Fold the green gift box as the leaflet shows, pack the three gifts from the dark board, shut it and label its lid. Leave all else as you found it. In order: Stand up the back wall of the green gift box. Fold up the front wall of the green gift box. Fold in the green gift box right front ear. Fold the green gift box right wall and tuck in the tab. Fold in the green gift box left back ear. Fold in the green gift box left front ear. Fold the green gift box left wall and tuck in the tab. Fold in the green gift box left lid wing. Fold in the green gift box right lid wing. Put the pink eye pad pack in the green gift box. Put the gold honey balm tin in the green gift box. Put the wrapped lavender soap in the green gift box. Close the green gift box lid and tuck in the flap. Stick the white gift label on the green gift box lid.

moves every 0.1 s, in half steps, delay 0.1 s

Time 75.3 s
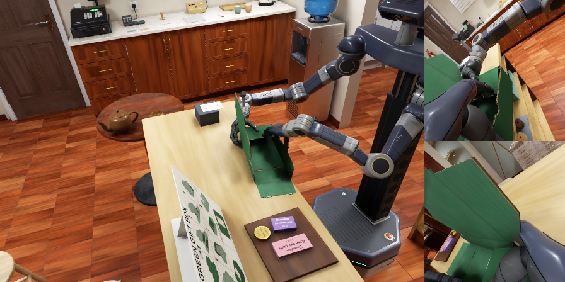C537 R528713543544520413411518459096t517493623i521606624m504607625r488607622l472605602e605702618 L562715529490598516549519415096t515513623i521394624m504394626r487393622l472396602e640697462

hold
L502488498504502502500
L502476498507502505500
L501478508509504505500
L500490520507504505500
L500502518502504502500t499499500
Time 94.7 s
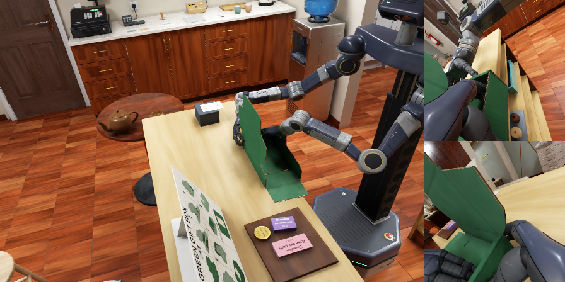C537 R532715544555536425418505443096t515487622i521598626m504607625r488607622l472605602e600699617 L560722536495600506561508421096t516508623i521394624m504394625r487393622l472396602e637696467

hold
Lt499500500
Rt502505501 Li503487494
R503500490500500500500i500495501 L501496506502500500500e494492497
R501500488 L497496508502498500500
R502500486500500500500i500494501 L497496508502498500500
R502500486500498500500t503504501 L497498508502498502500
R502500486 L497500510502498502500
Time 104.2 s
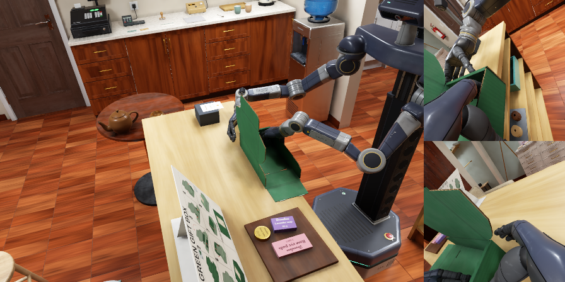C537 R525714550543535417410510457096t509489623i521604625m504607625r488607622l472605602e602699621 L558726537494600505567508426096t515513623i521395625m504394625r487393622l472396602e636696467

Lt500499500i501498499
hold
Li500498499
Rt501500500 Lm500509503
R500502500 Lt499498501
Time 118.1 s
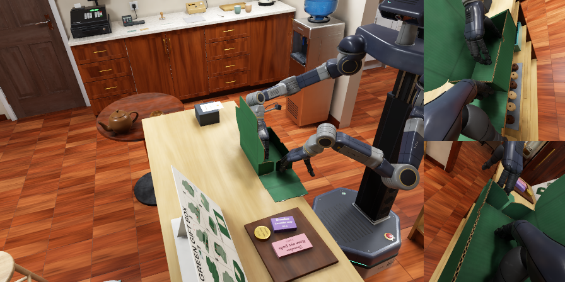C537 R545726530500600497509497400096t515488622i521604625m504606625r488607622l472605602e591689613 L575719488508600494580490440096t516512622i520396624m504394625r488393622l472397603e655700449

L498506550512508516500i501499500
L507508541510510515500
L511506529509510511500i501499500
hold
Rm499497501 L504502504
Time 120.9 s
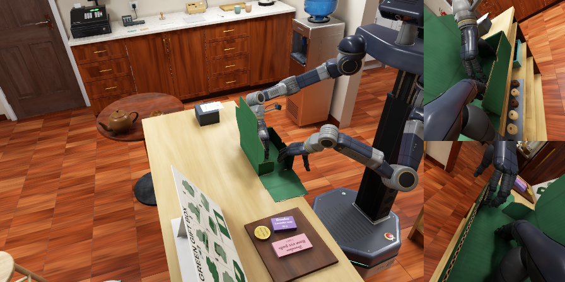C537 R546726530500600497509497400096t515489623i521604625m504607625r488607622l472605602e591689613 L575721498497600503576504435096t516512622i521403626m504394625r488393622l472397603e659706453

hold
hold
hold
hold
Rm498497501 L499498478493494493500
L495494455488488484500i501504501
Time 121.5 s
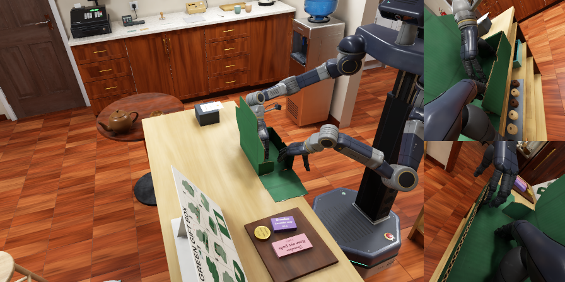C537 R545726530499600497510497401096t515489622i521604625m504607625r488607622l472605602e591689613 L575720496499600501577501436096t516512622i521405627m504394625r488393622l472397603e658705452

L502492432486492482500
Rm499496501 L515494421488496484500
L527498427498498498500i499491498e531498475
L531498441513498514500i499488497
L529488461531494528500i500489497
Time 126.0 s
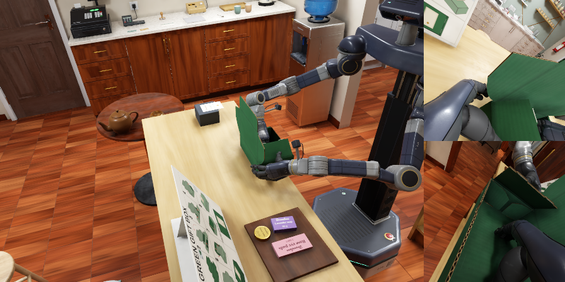C537 R546725530499600497509497401096t515489622i521604625m504605626r488607622l472605602e591689613 L542709492468534588588477541096t514521619i521394624m504394625r488393622l472397603e658702449

Rm499499500 L491516527492492519500
L494514515495496511500t500497501
hold
L499506506t497497502
L499506506498500502500t495497502i500501500
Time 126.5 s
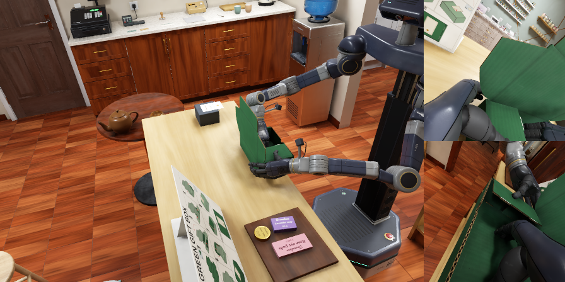C537 R546726530499600497509497400096t515489622i521604625m504606625r488607622l472605602e591689613 L540710494462533586588486544096t519520619i521393624m504394625r488393622l472397603e660706452

hold
Lt494497501
Rt501503501m499499502 Lt495497501
Lt495497501i500501501
Rm500499502 Lt495497501
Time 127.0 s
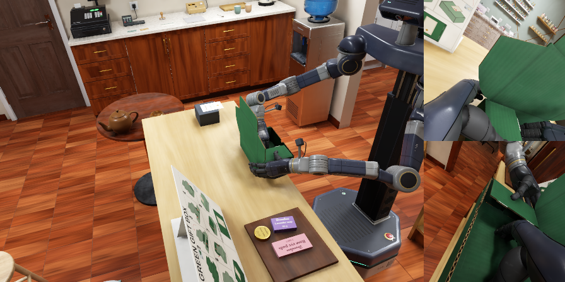C537 R546725530499600497510497400096t515489623i521604625m504606625r488607622l472605602e591689613 L540711495462534586589487544096t515519619i521394624m504394625r488393622l472397603e660706452

hold
Rt501503501 Li500501500
hold
Lt496496501
hold
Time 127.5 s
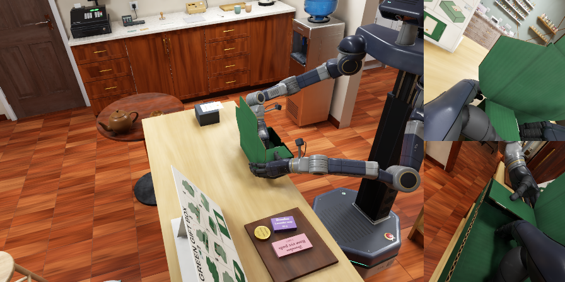C537 R545725530499600497509497400096t515489623i521604625m504606626r488607622l472605602e591689613 L540711495462534586589487544096t514519619i521395624m504394625r488393622l472397603e660706452

Rm499500500 Li500501500
hold
Lt497498501i500503501
Li500505502
Li500506502
hold
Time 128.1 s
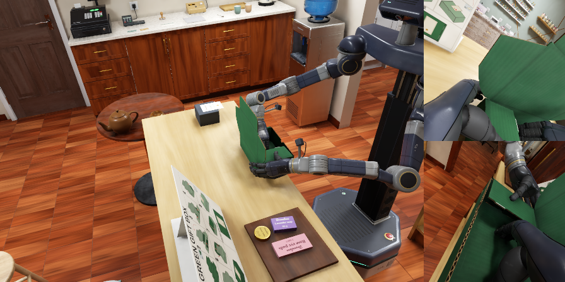C537 R545726530499600497509497400096t515490623i521604625m504606625r488607622l472605602e591689613 L540711495462534586589487544096t514519620i521399625m504394625r488393622l472397603e660706452

hold
Li500502500
Li500503501
Li500503501
hold
Lt497497501i500501500
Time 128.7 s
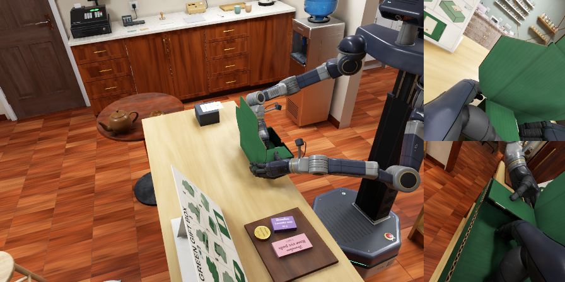C537 R545726530499600497509497400096t515490623i521604625m504606625r488607622l472605602e591689613 L540711495462534586589487544096t514519619i521403627m504394625r488393622l472397603e660706452

Li500499500
hold
Li500498499
R502504502m499500501
R502484504500498498500 Li500499499
R502456504e487476505
R504428504498494500500t500498500e481464504
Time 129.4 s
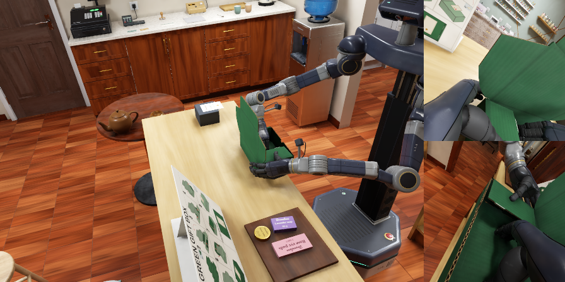C537 R545723530500600497510497401096t516492623i521604625m503607626r488607622l472605602e590687613 L540711495462534586589486544096t514519619i521401625m504394625r488393622l472397603e660706452

R509418507498490500500t499497499m501500499e480460502 Li500497500
R513418508500488500500t499497499 Li500496499
R521434494500486500500 Li500497499
R536464466500488500500 Li501498499
R538494454500492500500 Li501500500
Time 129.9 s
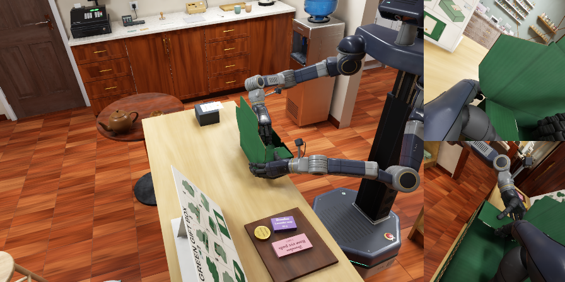C537 R549704530500600496520496402096t515489623i521604625m504606625r488607622l472605602e585679612 L540711495462534586589487544096t514518620i521396624m504394625r488393622l472397603e660706452

R522518464 Li500502501
R508532481 Li500504501
R503536492
R502528498 L502498496500502496500i500503501
R502514500 L505494489505506489500i500501500
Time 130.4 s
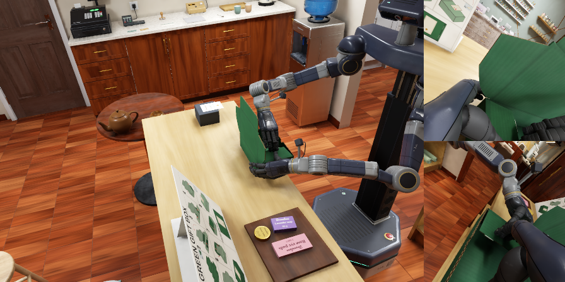C537 R553710523501600496523496403096t515488623i521604625m504607625r488607622l472605602e586682609 L540711495462534586589486544096t512517620i521399625m504394625r488393622l472397603e660705452

L506490481506512483500t502497502i500498500
L507492477506520483500t503496502i500495499
Rm499499501 L505492474503528488500t503497502i500495499
L505496472500534500500
L505502474496534514500
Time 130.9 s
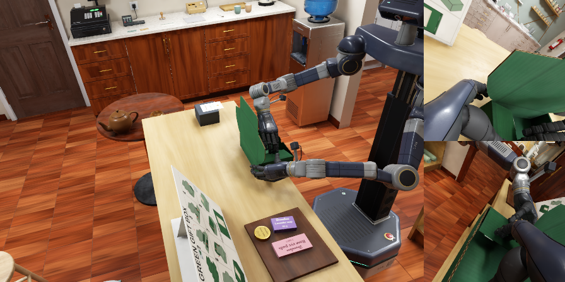C537 R553711523501600496523496403096t515488623i521604625m504607625r488607622l472605602e586683609 L542710490480534592591473530096t514513622i521395625m504394625r488393622l472397603e654699449

L505518478492526521500
L501526488492514521500
Rm500499500 L500528502494506515500
L501520510497500510500e501508506
Re496492500 L501508508
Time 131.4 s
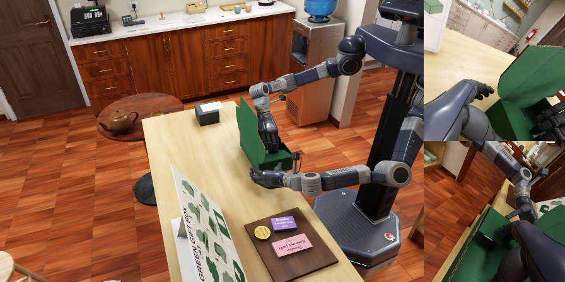C537 R553711523501600496523496403096t515488623i521604625m504607625r488607622l472605602e586683609 L542715486493537592599489512096t515513623i521395624m504394625r488393622l472397603e650698451

hold
hold
Rm500498500
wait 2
Rm500499501 L504498502
hold
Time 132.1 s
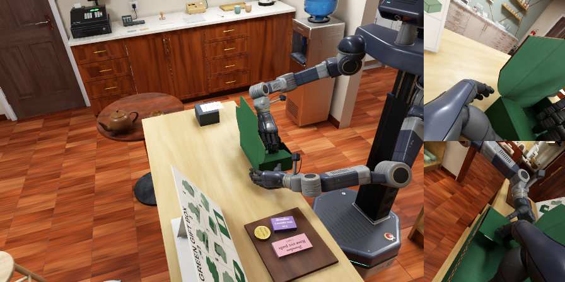C537 R553711523501600496523496403096t515488623i521604625m504606625r488607622l472605602e586682610 L542716487492537592599490513096t515513623i521395624m504394625r488393622l472397603e650698451

Rm500500501
hold
hold
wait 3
Rm500500499
hold
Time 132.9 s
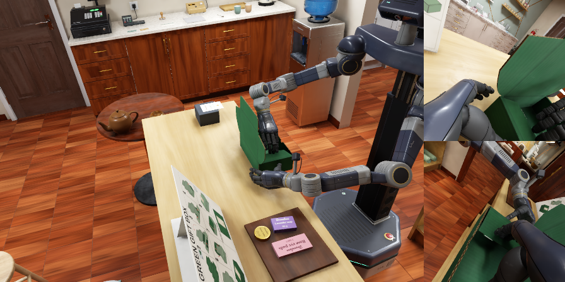C537 R553711523501600496523496403096t515488623i521604625m504606626r488607622l472605602e586682610 L542716487492538592599490513096t515513623i521395624m504394625r488393622l472397603e650698451

Rm500501499
hold
hold
hold
Rm500500501
hold
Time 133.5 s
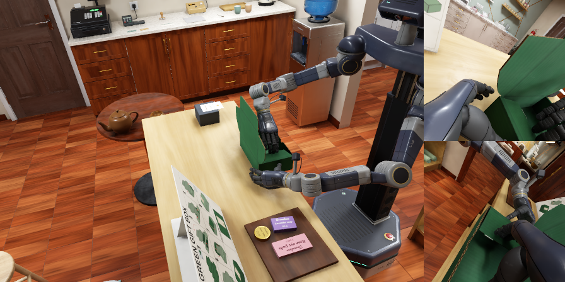C537 R553711523501600496523496403096t515488623i521604625m504607625r488607622l472605602e586682610 L542716487492538592599490513096t515513623i521395624m504394625r488393622l472397603e650698451

hold
hold
Rm500499500
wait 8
R500510496500502500500 L502498504
R499522492498504500500 L499498506
R499530488498506500500 L499498506
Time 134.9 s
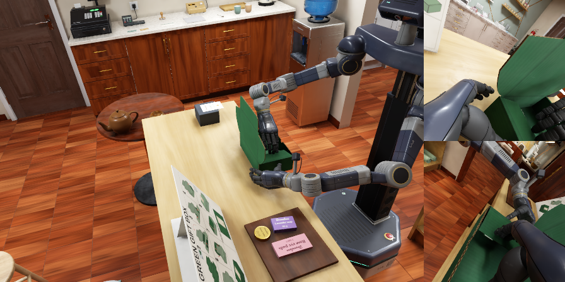C537 R553713522501600496522495403096t515488623i521604625m505606625r488607622l472605602e587683609 L542716487492537592599490513096t515513623i521395624m504394625r488393622l472397603e650698452

R500536482500506500500
R503538476500508500500
R505538476502512500500
R508528479502510500500 Lt501499500
R510518483500506502500i500503499
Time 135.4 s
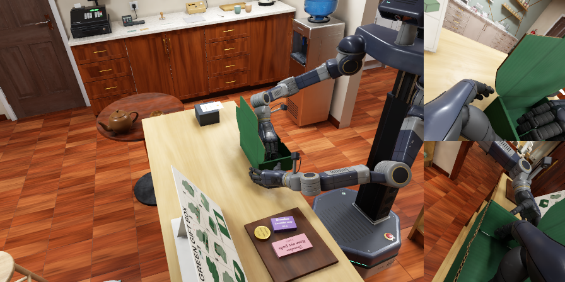C537 R553722517501600495514495401096t515488623i521603625m504606625r488607622l472605602e588688606 L542716488492538592599490513096t514513623i521395624m504394625r488393622l472397603e650698452

R510508485i500504499 L504500502
R506502487500502500500 L502500504
R506498485i500505498m500501500 L501500508
R508498483i500507497 L501500512t502498501
R508496479i500510497m500505499 L500502516t503497501
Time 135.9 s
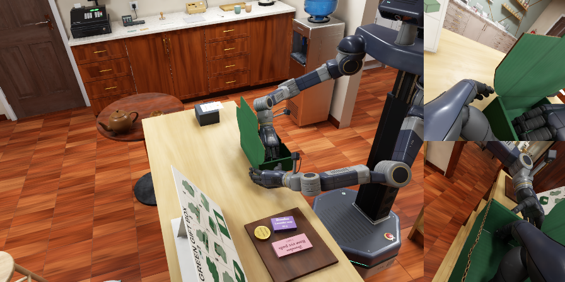C537 R554723514501600494512494401096t515488623i521600626m504602626r488607622l472605602e589689605 L542716487492537592599490513096t513514622i521395624m504394625r488393622l472397603e650698452

R509496477i500512496m500507499e490488485 L500502518t505496502
R509494477i500515495m500510498 L500502520t506494502
R508496479i500517494m499513497 L499504522t507493503
R508500481i500518494m499515497 L501504522t509491503
R506504487i500518493m499516496 L502502520t510490504
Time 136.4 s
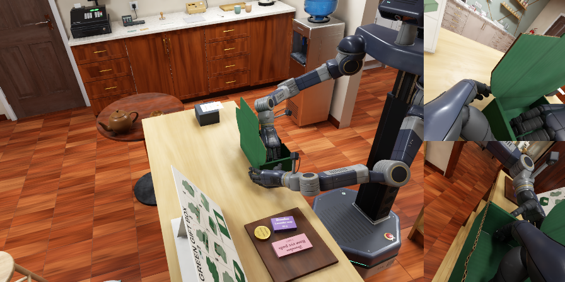C537 R554723511501600495512495401095t515488623i521599626m505598627r488606622l472605602e587687604 L541715488493537593599490511096t510517621i521395624m504394625r488393622l472397603e649697452

R505506494i500516493m498516496 L502502514t511489504
R504506500i500509496m498514496 L503502506500496502500t511489503
Rm499513497 Lt511490503
Ri501505498 Lt511492502
Ri501504498 Lt510494502
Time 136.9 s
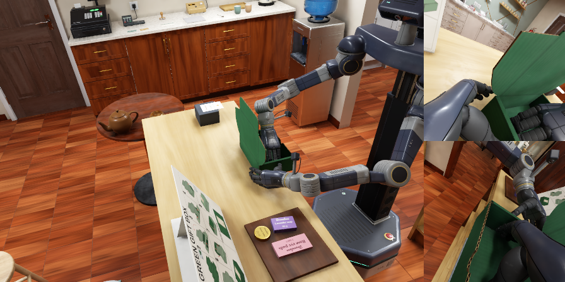C537 R554724511501600494511494401096t515488623i520610622m504608625r488607622l472605602e588688604 L542716487494538592599491511096t514513622i521395624m504394625r488393622l472397603e649698452

Ri501503499 Lt510495501
Ri501502499m500508497 Lt510496501
Ri501501500
Ri501500500m500507497
Ri501500500
Ri502499500 L499498512
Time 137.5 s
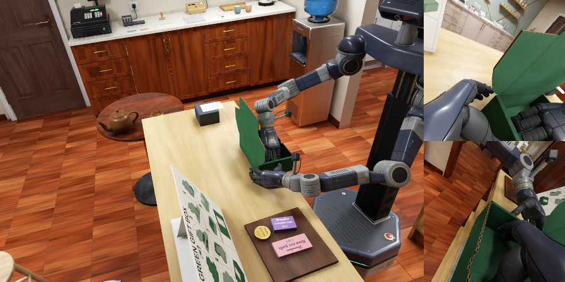C537 R554724511501600494511494401096t515488623i521609623m503606625r488607622l472605602e588688604 L542716487493538592599491511096t515512622i521395624m504394625r488393622l472397603e649698452

Rm500509498
Ri500498501m501509498
Ri499498501
hold
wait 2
Rm502509498 Lt508496500
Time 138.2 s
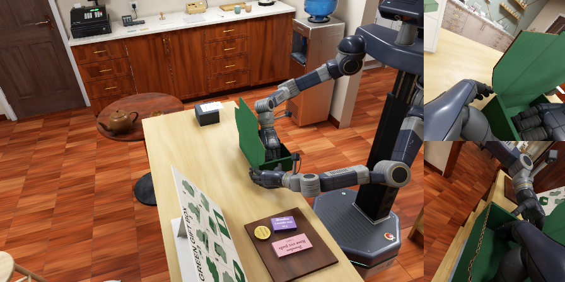C537 R554724511501600494511494401096t515488623i521606624m503606625r488607622l472605602e588688604 L542716487493538592599491511096t515512622i521395624m504394625r488393622l472397603e649698452

hold
Lt509497501
Rm502509498 Lt507496501
Lt503495501
Lt505494501
Lt503494502
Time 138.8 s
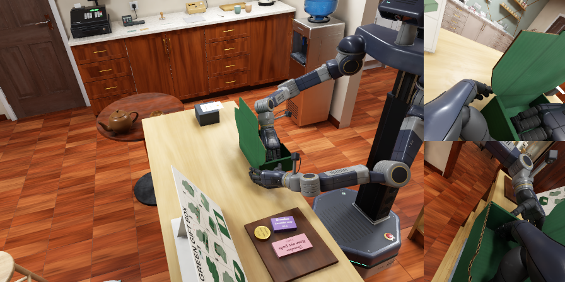C537 R554724511501600494511494401096t515488623i521606624m504607626r488607622l472605602e588688604 L542716488493538592599491511096t513514621i521395624m504394625r488393622l472397603e649698452

Lt505495502
Lt506494502
hold
Lt504494502
Lt505495502
R505502494 L501498508t501494502
R505504493504496500500m501507497 L501500506t506494502
R505506493 L502500502500496500500t506494502
R503508490504496500500 L500500500t505495502
R503510492 L500500500t506495502
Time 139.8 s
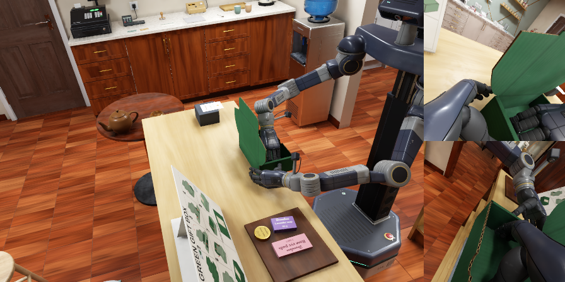C537 R554725510501600495512495401096t515488623i521606624m504606625r488607622l472605602e588688603 L542716487492537592599490512096t513513621i521395624m504394625r488393622l472397603e650698452

R505512494504498500500m500508498 L502498502
R506518497 L502498500t501494501
R506524497 L502500498t505495501
R504526496t501500500m501508498
Rm501509498 Lt503497501
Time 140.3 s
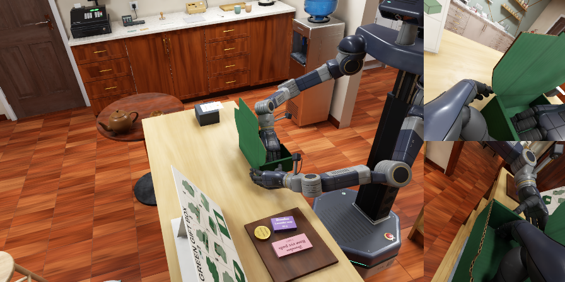C537 R554726510500600497512497401096t514488622i521606624m504606625r488607622l472605602e587688602 L543716486492538592599491513096t514511622i521395624m504394625r488393622l472397603e650698452

Rm501509499 Lt504497501
Rt502502501 Lt500497501
Rt502503501 Lt505497501
Rt502504501 Lt500497501
Rt502505501m500510498 Lt505497501
Rt502505501 Lt504497501
Rm500510498 Lt503497501
Lt505497501
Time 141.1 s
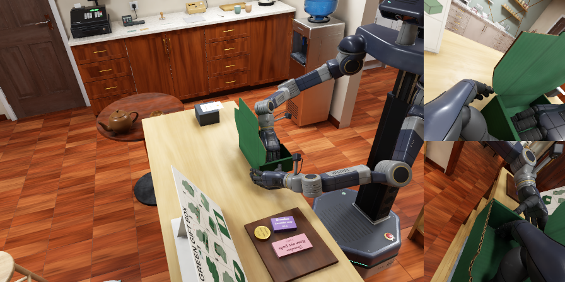C537 R554726510500600497512497401096t515488622i521606624m504606625r488607622l472605602e587688602 L542716486491537592599491513096t514511622i521395624m504394625r488393622l472397603e650698452

Lt504497501
Lt503497501
Rm499510498 Lt505497501
Lt504497501
Lt502497501
Rt501504501 Lt504497501
Lt500497501
Lt505497501
Lt504497501
L496498498t504497501
L492496485506502503500t505497501
L489490477512502503500t504497501
L490478485519502494500t500500501
L492472499524504487500t497503501
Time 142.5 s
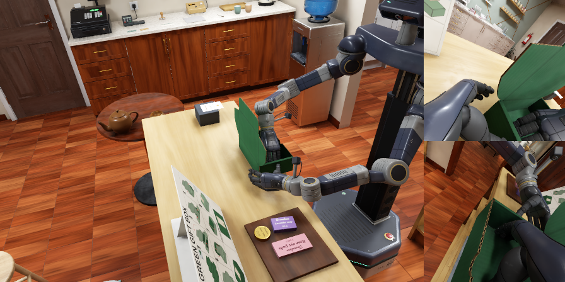C537 R554726510500600497512497401096t515488622i521606624m504606625r488607622l472605602e587688601 L541714483492532594599491511096t518509623i521395624m504394625r488393622l472397603e647697452

L490482517521502488500
Rm499511498 L488496531513500493500t501502500
L491510523500500502500t500501500
L497516508491502511500
L500518500488502513500
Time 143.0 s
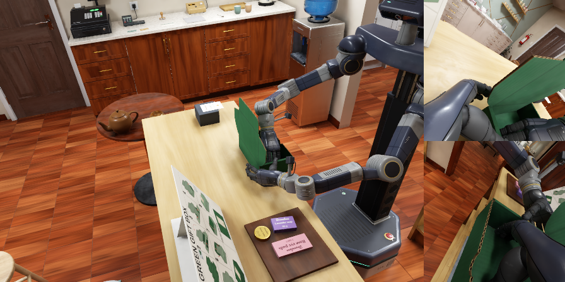C537 R554726510500600497512497401096t515488623i521606624m504606625r488607622l472605602e587688601 L538711488496523597599486508096t520513623i521395624m504394625r488393622l472397603e643695455

L500518500489502511500t495499500
Lt491499500
L500510500498500500500
L502502500507500493500
L502494496514498487500t486497500
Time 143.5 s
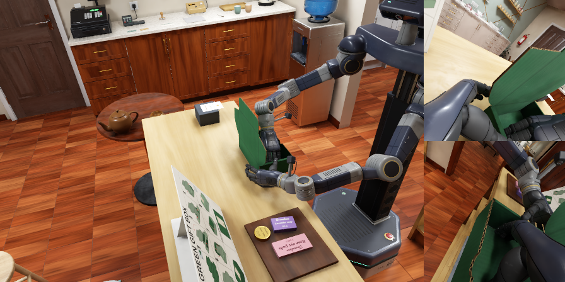C537 R554726510500600497512497401096t515488623i521606624m504606625r488607622l472605602e587688601 L538712488496526596599489507096t524514623i521395624m504394625r488393622l472397603e642694455

L499490488511494491500t484497500
L499490478502490498500
L500496466494488503500t492498500e518502480
L503504460487490507500e521502478
L509510473483496506500t502500500e518506486
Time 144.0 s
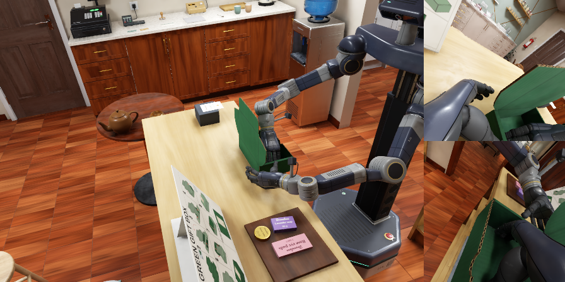C537 R554726510500600497512497401096t515488623i521606624m504606625r488607622l472605602e587688601 L538710482489525596598486515096t507510623i521395624m504394625r488393622l472397603e646695452

L517516492483502504500t507501500
L522516505487508505500t508502500
L521516508490510503500
L514510504
Rt502503500 L504502500498502500500
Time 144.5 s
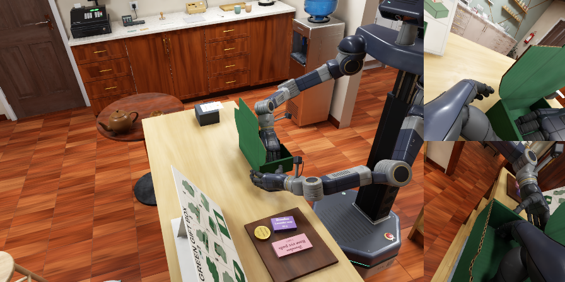C537 R554726510500600497512497401096t515488623i521606624m504606625r488607622l472605602e587688601 L543714482492536593599490512096t515512623i521395624m504394625r488393622l472397603e649697450

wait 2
Rt502504501 L500502498
Rt502505501
L500502496
Rm500510498 L498504496
hold
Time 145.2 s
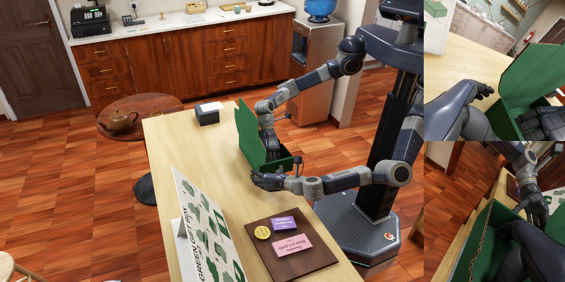C537 R554726510500600497512497401096t515488622i521606624m504606625r488607622l472605602e587688601 L543715482492536593599490512096t515512623i521395624m504394625r488393622l472397603e649697450

hold
Rm500510499
hold
R506526497
Rm499509498
hold
hold
hold
Rm499508498
hold
Rm499507498
hold
hold
Rt501505501
Rm500506498
hold
Rm500506499
Rm500505499
hold
hold
hold
Rm500504499
hold
hold
hold
Rm499503499
hold
hold
hold
Rm500503500
hold
Rm500502500
Rt502505501
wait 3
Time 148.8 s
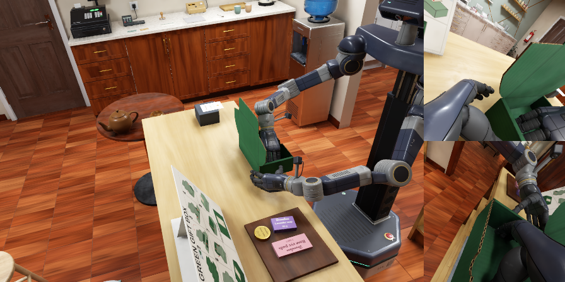C537 R554726510499600497512497401096t515488622i521606624m504606625r488607622l472605602e587688602 L542715482492536593599490512096t515512623i521395624m504394625r488393622l472397603e649697451

hold
Rm500502499
hold
hold
Rm500502500
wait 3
Rm500502500
hold
hold
R499514508 L512502465498496500500
R492500521500498498500 L523502436496494502500
R482488534 L531490439491494511500
R475478545m500498500e499488526 L537472462481494524500
R474478553t498498501 L539448480467496544500e559528491
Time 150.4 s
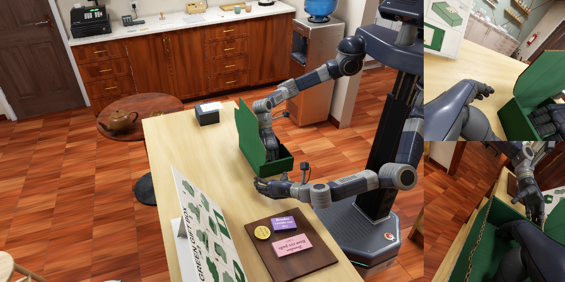C537 R551724514501600498513497401096t517493623i521606624m504609625r488607622l472605602e587687605 L547714470486540591599497516096t515512623i521395624m504394625r488393622l472397603e657700447

R473490555500502500500t498497500 L540436488457498557500e556530500
R479506546502502500500t498496500 L534446486451502557500e541524507
R482518532502502500500 L527466479448508548500e522510503
R490526517 L512484465446516534500
R497526508 L498496451441522521500
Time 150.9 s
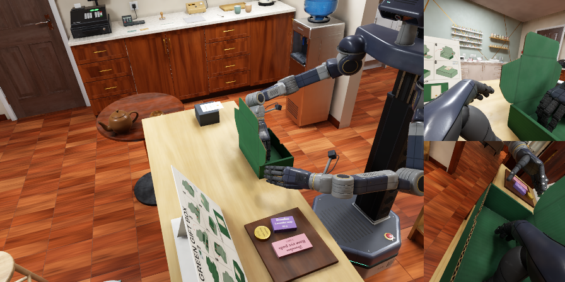C537 R545725526500600498512498401096t515488623i521606624m504607625r488607622l472605602e589687610 L554702464463563569588548503096t515512623i521395624m504394625r488393622l472397603e667704446

R502516502 L486502444436528511500
L478504443435530505500
Rm500499501 L473502457440530495500
Rt501501500 L471498474447532488500
L470484495452532480500
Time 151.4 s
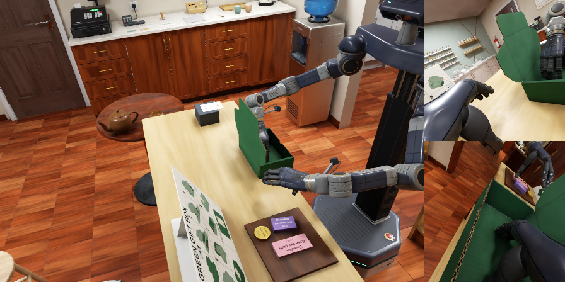C537 R545726526500600497512497401096t515487623i521606624m504607625r488607622l472605602e589687610 L549704449473591533579540453096t515512623i521395624m504394625r488393622l472397603e651683438

L469474510454530477500
L471476525466524480500
Rt500502501 L476484535479516488500
L481492546491510495500
R502514502504500500500t500502501 L488496551496506498500e482488514
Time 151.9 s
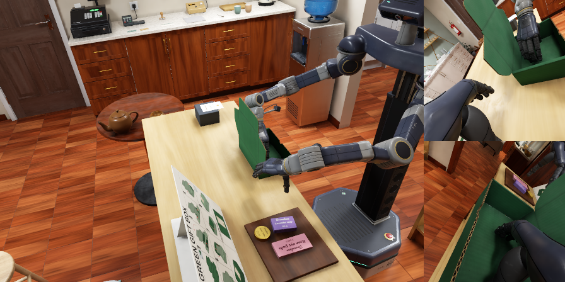C537 R545726526500600497512497401096t515487623i521606624m504607625r488607622l472605602e589687610 L542699454493599507569510428096t515512623i521395624m504394625r488393622l472397603e634665445

Rt500502501m499499502 L506498539496504498500
L524498523496504496500
Rm499498502 L536498516496504496500
L542496519493506493500
L544494523491508491500
